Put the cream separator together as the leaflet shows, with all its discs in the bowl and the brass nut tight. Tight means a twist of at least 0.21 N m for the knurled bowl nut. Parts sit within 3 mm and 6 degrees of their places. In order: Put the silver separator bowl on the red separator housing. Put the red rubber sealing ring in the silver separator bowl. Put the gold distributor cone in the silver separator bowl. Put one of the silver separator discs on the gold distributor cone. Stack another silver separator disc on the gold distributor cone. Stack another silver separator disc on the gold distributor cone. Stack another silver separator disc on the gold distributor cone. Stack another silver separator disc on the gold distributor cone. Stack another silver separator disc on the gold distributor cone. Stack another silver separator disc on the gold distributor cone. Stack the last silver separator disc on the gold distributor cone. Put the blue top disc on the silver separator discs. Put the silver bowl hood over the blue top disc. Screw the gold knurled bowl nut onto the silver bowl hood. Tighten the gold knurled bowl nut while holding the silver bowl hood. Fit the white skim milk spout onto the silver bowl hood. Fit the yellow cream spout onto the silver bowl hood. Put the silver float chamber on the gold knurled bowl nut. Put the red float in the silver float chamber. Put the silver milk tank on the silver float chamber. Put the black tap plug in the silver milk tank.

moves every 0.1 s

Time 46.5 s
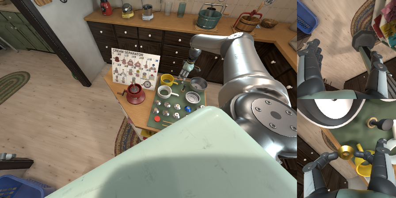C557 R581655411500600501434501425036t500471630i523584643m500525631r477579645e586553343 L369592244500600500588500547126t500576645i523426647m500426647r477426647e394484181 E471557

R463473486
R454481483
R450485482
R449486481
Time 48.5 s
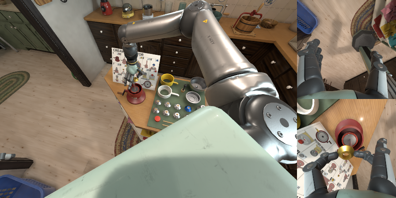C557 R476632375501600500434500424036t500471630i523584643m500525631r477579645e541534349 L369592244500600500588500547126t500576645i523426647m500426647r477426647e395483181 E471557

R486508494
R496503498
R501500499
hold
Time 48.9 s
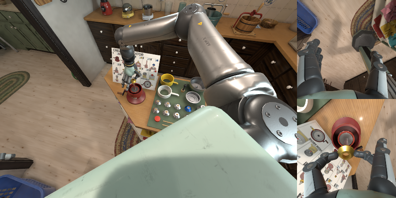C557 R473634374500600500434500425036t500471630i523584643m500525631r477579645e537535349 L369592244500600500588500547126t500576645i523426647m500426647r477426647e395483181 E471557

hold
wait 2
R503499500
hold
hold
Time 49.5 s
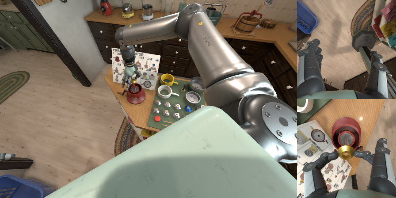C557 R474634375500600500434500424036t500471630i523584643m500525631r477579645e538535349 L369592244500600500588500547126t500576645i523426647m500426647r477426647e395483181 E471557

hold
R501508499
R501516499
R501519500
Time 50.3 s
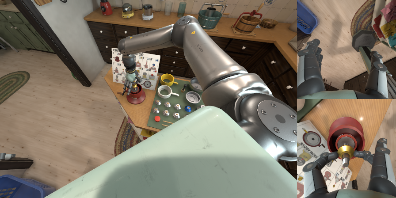C557 R474648375501600500434500424036t500471630i523584643m500525631r477579645e535544349 L369592244500600500588500547126t500576645i523426647m500426647r477426647e395483181 E471557

R502526499
R502520500
R501513499
R501506499
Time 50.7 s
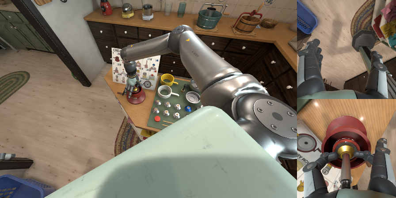C557 R474658375501600500434500424036t500471630i523584643m500525631r477579645e534550349 L369592244500600500588500547126t500576645i523426647m500426647r477426647e395483180 E471557

hold
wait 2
Rt500507497i500503498m500489496
Rt500502499i500501499m500496499
Rt500499500i500501500m500501500
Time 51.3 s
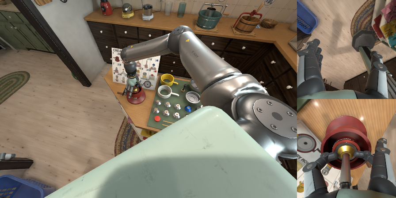C557 R474658375500600500434500424036t500471629i523584643m500525631r477579645e533550349 L369592245500600500588500548126t500576645i523426647m500426647r477426647e395483181 E471557

hold
Rt500499500i500502499
Rt500498500m500502500
Rt500496500i500503498m500505500r500504498
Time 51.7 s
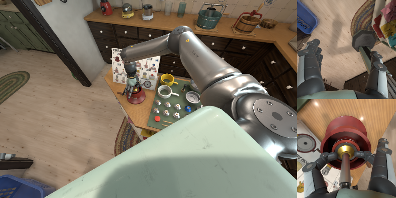C557 R474658375500600500434500424038t500471629i523585643m500526631r477579645e533550349 L369592245500600500588500548126t500576645i523426647m500426647r477426647e395483181 E471557

Rt500494501i500503498m500506500
Rt500494501m500506501
Rt500494501m500505501
hold
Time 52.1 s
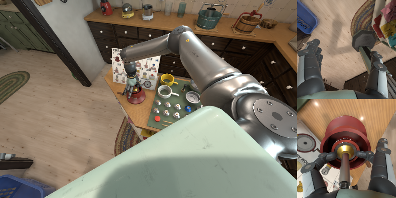C557 R474658375501600500435501424046t500467629i523585643m500531631r477582643e533550349 L369592245500600500588500548126t500576645i523426647m500426647r477426647e395483181 E471557

Rt500497500i500513490m500502500r500520486
Rt500500501i500517487m500499500
Rt500503500i500514489m500493498r500512491
Rt500507499i500505496m500488496r500497502
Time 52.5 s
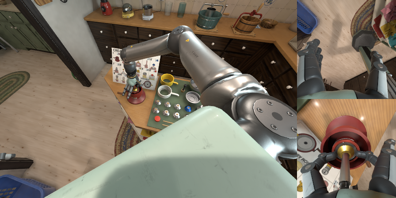C557 R474657375501600501434501424042t500467629i523596634m500527629r477599632e533550349 L369592245500600500588500547126t500576645i523426647m500426647r477426647e395483181 E471557

Rt500508498i500498501m500488496
R502499499t500501500i500503497m500505502r500504496
R502493499t500498500i500506495m500508503e499494501
R501486499m500509503r500506495
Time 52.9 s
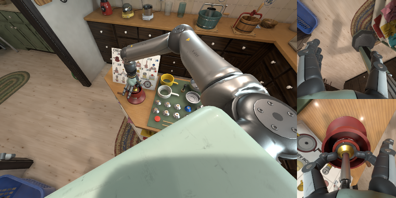C557 R474656375501600500434500424042t500469629i523595636m500529630r477601630e534549349 L369592244500600500588500547126t500576645i523426647m500426647r477426647e395484181 E471557

R501478500m500503501r500502499
R502475499
R501476500i500504497r500501500
R502483500
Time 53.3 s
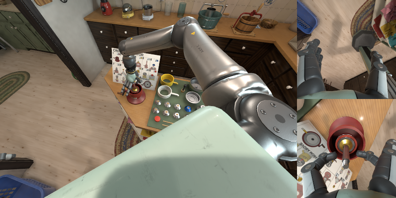C557 R474647375500600500435500424045t500468628i523599633m500531631r477603629e536544349 L369592244500600500588500547126t500576645i523426647m500426647r477426647e395484181 E471557

R501491500i500504496
R501497499i500503497
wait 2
Rt500500501
Rt500496506i500497503m500504504r500498502
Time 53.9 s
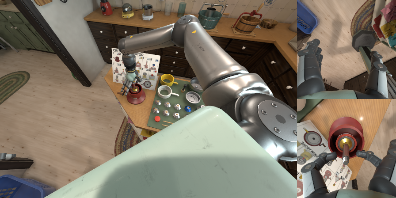C557 R474645375500600500434500424045t500468629i523602629m500531631r477601630e536542349 L369592244500600500588500547126t500576645i523426647m500426647r477426647e395484181 E471557

Rt500484514i500488510m500518514r500490508
Rt500467516i500481513m500533515r500481512
Rt500467511i500476514m500536509r500476513
Rt500472503
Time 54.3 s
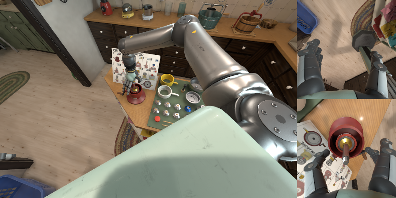C557 R474645375500600500434500424106t500440646i523584642m500563647r477583642e536542349 L369592244500600500588500547126t500576645i523426647m500426647r477426647e395484181 E471557

Ri500490504m500510500r500491504
Rm500503500
Rt500498499
R503499499500501500500t500501499i500498500m500498500r500497500
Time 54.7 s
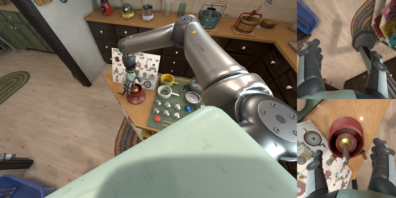C557 R474645375500600500434500425126t500425645i523574647m500574647r477574646e536542349 L369592244500600500588500548126t500576645i523426647m500426647r477426647e395484181 E471557

R510500496500503500500t500505499i500495500m500494500r500494500
R518500493500505500500t500508500i500492500m500491500r500491500
R529501489500509500500t500509500i500490500m500490500r500490500
R538501486500512500500t500510500i500490500m500490500r500490500
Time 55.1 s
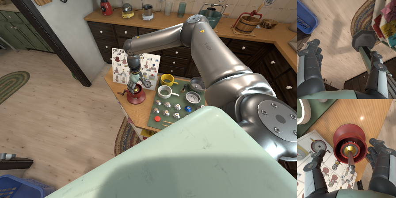C557 R483646371501600500427501432111t500434645i523563647m500563647r477563647e544543350 L369592244500600500588500547126t500576645i523426647m500426647r477426647e395484181 E471557

R543501484500514500500t500509500i500490500m500490500r500490500e542499501
R545502483500517500500t500507500i500490500m500489500r500489500e545499499
R545502483500518500500t500506500i500489500m500489500r500489500
R545504483500517500500t500506500i500489500m500489500r500489500
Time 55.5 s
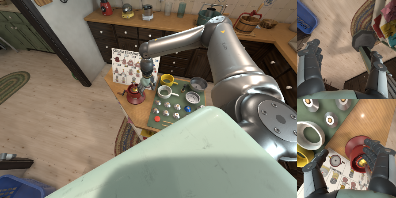C557 R502647364500600500412501452089t500443646i523550647m500549647r477550646e563543350 L369593244500600500588500548126t500576645i523426647m500426647r477426647e394484181 E471557

R543511483500516500500t500507499i500489500m500489500r500489500
R541519484499515500500t500508499i500495500m500495500r500495500
R536528486499512500500t500509500i500495500m500495500r500495500
R528533489500508500500t500510500i500496500
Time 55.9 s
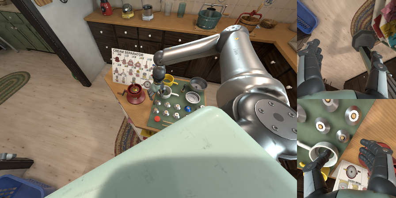C557 R518657358500600500404500471073t500451645i523542647m500541647r477542646e580548346 L369593245500600500588500548126t500576645i523426647m500426647r477426647e394484181 E471557

R519529492500505500500t500499500i500499500m500499500r500499500e507513497
R510521496500503500500t500504500i500496500m500496500r500496500e502508499
R504510498t500501500i500499500m500499500r500499500e500503500
Rt500504500e500501500
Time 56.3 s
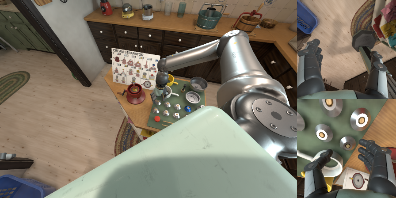C557 R522665356501600500403501475067t500454645i523540647m500539647r477539647e582552344 L369592245500600500588500548126t500576645i523426647m500426647r477426647e394484181 E471557

Rt500505500
Ri500498500m500498500r500498500
Rt500501500i500500499m500501500r500501500
Rt500501500i500499500m500500499r500499500
Ri500501500m500501500r500501500
R499499500
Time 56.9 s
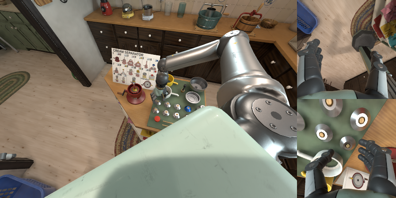C557 R522665356500600500403500475064t500458645i523539647m500539647r477539647e582552344 L369592245500600500588500547126t500576645i523426647m500426647r477426647e394484181 E471557

hold
R500500499
hold
hold
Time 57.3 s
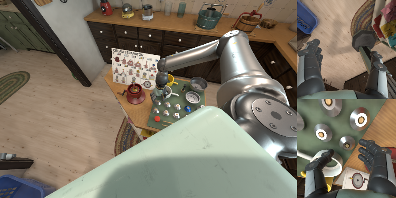C557 R522665356501600500403500475064t500458645i523539647m500540647r477539647e582552345 L369592245500600500588500547126t500576645i523426647m500426647r477426647e394484181 E471557

R500505499
R500512498500500501500
R500518498
R501520498500500501500
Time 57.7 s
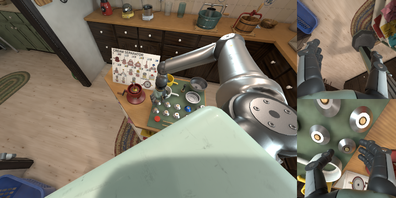C557 R521671356500600500403500475064t500458645i523539647m500540647r477539647e581555345 L369592245500600500588500547126t500576645i523426647m500426647r477426647e394484181 E471557

R501518499
R501514499
R500507499
hold
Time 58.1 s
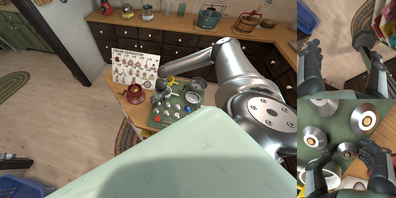C557 R522676356499600500403499475064t500458645i523539647m500540647r477539647e580558345 L369592245500600500588500548126t500576645i523426647m500426647r477426647e394484181 E471557

hold
R501499499
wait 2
Rt500503500i500497500m500496500r500497500
Rt500507500i500495500m500495500r500495500
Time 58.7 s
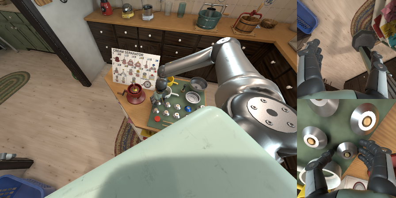C557 R522676356499600500403499475063t500458645i523539647m500539647r477539647e580558345 L369592245500600500588500547126t500576645i523426647m500426647r477426647e394484181 E471557

Rt500506500i500495500m500495500r500495500
Rt500505500i500495500m500495500r500495500
Rt500505500i500495500m500495500r500495500
Rt500502500i500499500m500499500r500499500
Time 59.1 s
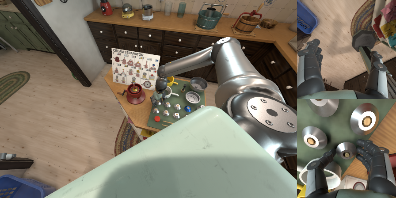C557 R522676356499600500403499475052t500464645i523532647m500534647r477532647e580558345 L369592245500600500588500548126t500576645i523426647m500426647r477426647e394484181 E471557

Rt500504499i500499500m500498500r500499500
Rt500507498i500498499m500496499r500498499
hold
Rt500508499i500497500m500493499r500497500
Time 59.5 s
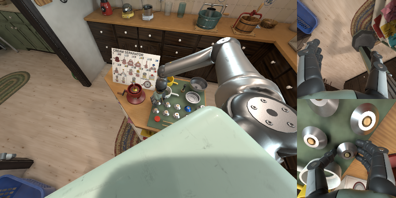C557 R522676356499600500403499475051t500467644i523531646m500536647r477531646e580558345 L369592245500600500588500548126t500576645i523426647m500426647r477426647e394484181 E471557

Rm500491499
Ri500498500r500498500
Ri500498500m500490499r500498500
R500494499
R500486499t500507499i500498500r500498500
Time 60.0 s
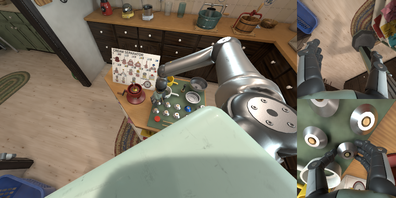C557 R521674356499600500403499475050t500467645i523528646m500535647r477529646e580558345 L369592245500600500588500547126t500576645i523426647m500426647r477426647e394484181 E471557

R498475501
R495465502e502481501
R488459504e496478503
R478457508t500506499i500501500m500492499e486480506
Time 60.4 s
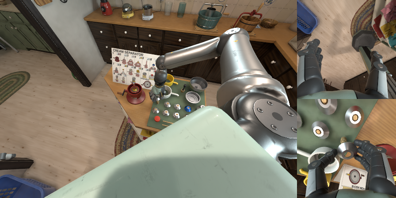C557 R517659358499600500403499475050t500467645i523527646m500535647r477528646e581550345 L369592245500600500588500547126t500576645i523426647m500426647r477426647e394483181 E471557

R472459511e478482507
R470459512t500505499e475482507
R470459512m500491499r500499500e475481506
R470458511m500490498e473478505
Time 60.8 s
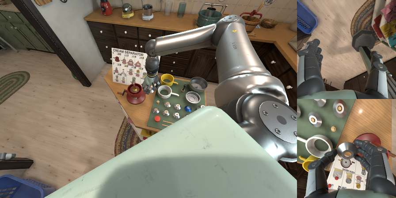C557 R504641363499600500403499475051t500467645i523528646m500535647r477528646e572542348 L369592245500600500588500547126t500576645i523426647m500426647r477426647e395483181 E471557

R468460511e468473504
R466464512e463471502
R462475515t500507499e456473500
R455486518e448486500
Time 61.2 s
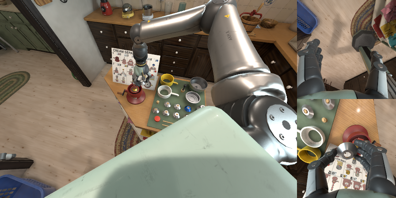C557 R488628370499600500403499475050t500467645i523528646m500535647r477528646e557530349 L369592245500600500588500547126t500576645i523426647m500426647r477426647e394484181 E471557

R457500517i500499500e450500500
R465513513
R478520509
R492521503m500491499
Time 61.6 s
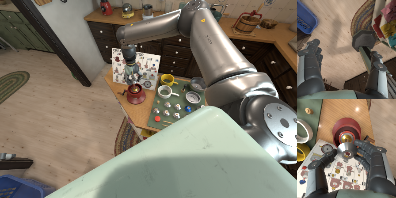C557 R475634375500600499403499475050t500467645i523527646m500535647r477528646e540533348 L369592244500600500588500547126t500576645i523426647m500426647r477426647e395483181 E471557

R500516500
R502507500t500506499i500501500m500492499
R502501500
hold
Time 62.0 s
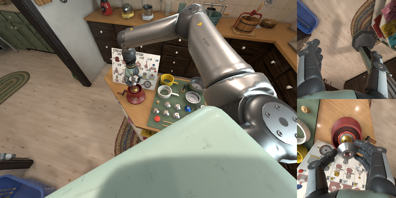C557 R474637375499600500403499475051t500467645i523528646m500535647r477528646e538536349 L369592244500600500588500548126t500576645i523426647m500426647r477426647e395483181 E471557

Rt500505499m500491499
hold
R502499499
R503499499
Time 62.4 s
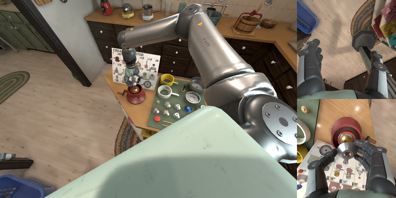C557 R474637375499600500403499475051t500467645i523528646m500535647r477528646e538536349 L369592244500600500588500548126t500576645i523426647m500426647r477426647e395484181 E471557

Rt500507499m500490498
hold
hold
R501505499500500501500
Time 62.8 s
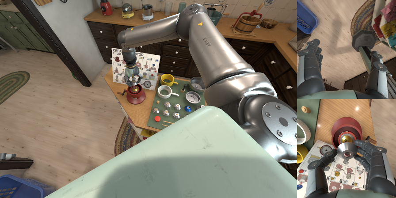C557 R474637375499600500403499475050t500467645i523528646m500535647r477528646e539536349 L369592244500600500588500547126t500576645i523426647m500426647r477426647e395484181 E471557

R501511499500500502500
R501516499
R501518499
R501524499
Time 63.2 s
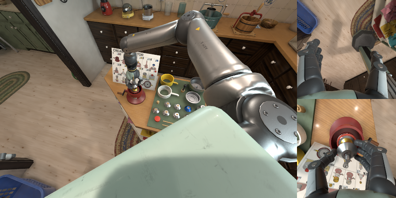C557 R474645375497600500403497475050t500467645i523528646m500535647r477528646e539540349 L369592244500600500588500547126t500576645i523426647m500426647r477426647e395484181 E471557

R501527499
R501522499
R501514500e495508500
R502507499e497503500
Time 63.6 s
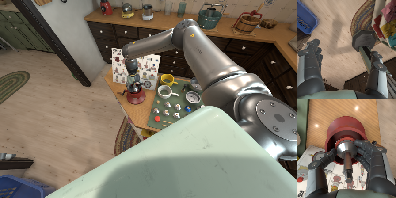C557 R475654375498600500403498475050t500467645i523528646m500535647r477528646e537545349 L369592244500600500588500548126t500576645i523426647m500426647r477426647e395483181 E471557

Re498500500
Rm500492499
hold
Rt500505499m500493499
Rt500502500m500498500
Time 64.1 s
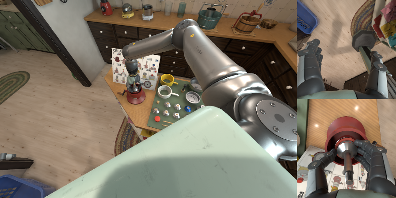C557 R475654375497600500403497475050t500467645i523528646m500535647r477528646e537545349 L369593244500600500588500548126t500576645i523426647m500426647r477426647e395484181 E471557

R501499500t500499500m500501500r500501500
Ri500501500
Rt500499500i500502500r500502500
Rt500499500i500502500m500501500
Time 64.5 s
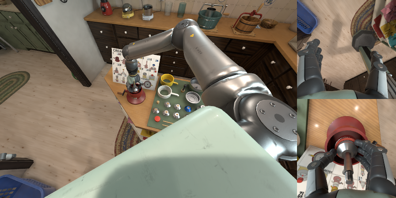C557 R475654375497600500403497475054t500465645i523529646m500537647r477529646e537545349 L369592244500600500588500548126t500576645i523426647m500426647r477426647e395484181 E471557

Rt500497500i500504500m500503500r500504500
Rt500492500i500509500m500507500r500509500
Rt500493500i500509500m500506500r500509500
Rt500496500m500502500
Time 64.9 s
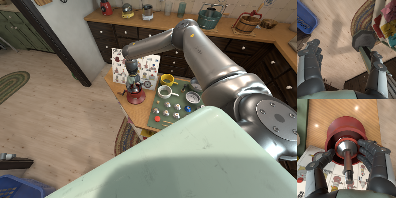C557 R475654375497600500403497475065t500460645i523537646m500542647r477537646e537545349 L369592244500600500588500547126t500576645i523426647m500426647r477426647e395484181 E471557

hold
Rm500498500
Rm500497500
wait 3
R501498499
R501490499
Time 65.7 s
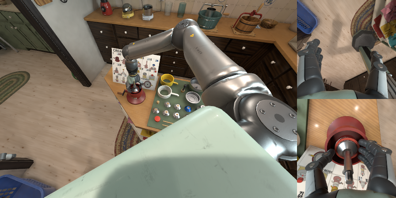C557 R474654375497600500403497475063t500459645i523539646m500540647r477539646e537545349 L369592244500600500588500548126t500576645i523426647m500426647r477426647e395484181 E471557

R501480500
R501470500
R502462499
R503455498
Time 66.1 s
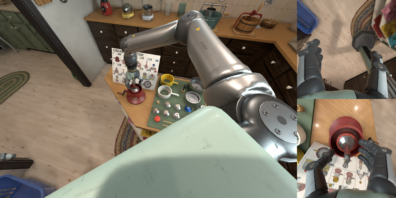C557 R474642375497600500403497475063t500459645i523539646m500540647r477539646e539539349 L369592244500600500588500547126t500576645i523426647m500426647r477426647e395484181 E471557

R507456494e510473497
R518469485500499500500
R530485474
R536500469499498499500
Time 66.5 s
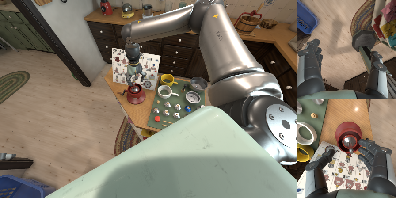C557 R481628369497600500404497474063t500459645i523539646m500540647r477539646e550530349 L369592244500600500588500547126t500576645i523426647m500426647r477426647e395484181 E471557

R538510469499497499500
R535522471500497499500
R531531473500498499500e521514500
R529535474500498499500e518516500
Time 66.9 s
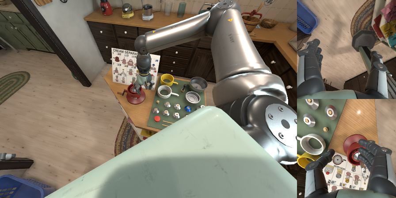C557 R496637356499600500405499470063t500459645i523539646m500540647r477539646e563534349 L369592245500600500588500548126t500576645i523426647m500426647r477426647e394484181 E471557

R527535475500498499500e516518500
R528536474500498499500e514519500
R529535475
R528534476500498500500
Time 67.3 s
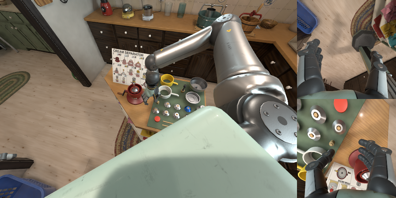C557 R508654345500600500405500468063t500459645i523539646m500540647r477539646e570543348 L369593245500600500588500548126t500576645i523426647m500426647r477426647e394484181 E471557

R525532477e519527496
R519524482e517524496
R514516489500499500500
R507508494
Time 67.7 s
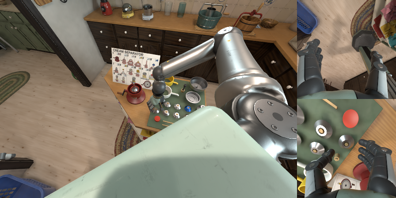C557 R516664338500600500406500466063t500459645i523539646m500540647r477539646e577551347 L369592245500600500588500547126t500576645i523426647m500426647r477426647e395483181 E471557

hold
hold
hold
hold
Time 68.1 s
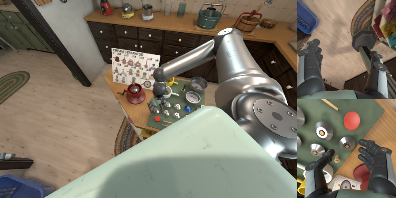C557 R517664337500600500406500465063t500459645i523539646m500540647r477539646e577551347 L369592245500600500588500548126t500576645i523426647m500426647r477426647e395483181 E471557

hold
R501505500
R501512500499500501500
R500518499
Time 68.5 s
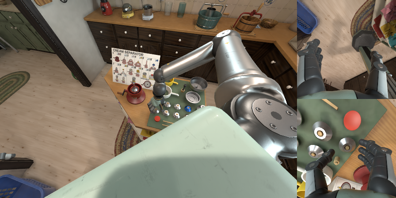C557 R517668337500600499406499465063t500459645i523539646m500540647r477539646e577553347 L369592245500600500588500547126t500576645i523426647m500426647r477426647e395483181 E471557

R500520499500500501500
R500518499
R501513499
R501507499
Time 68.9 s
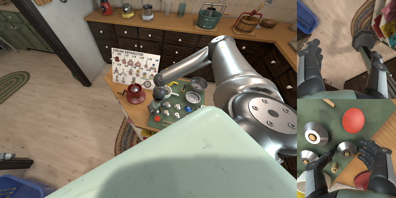C557 R517675337499600499406499465063t500459645i523539646m500540647r477539646e575557347 L369592245500600500588500547126t500576645i523426647m500426647r477426647e395483181 E471557

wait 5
R500499500
hold
hold
hold
Rt500504500i500497501m500496500r500497501
Rt500505500i500495501m500495500r500495501
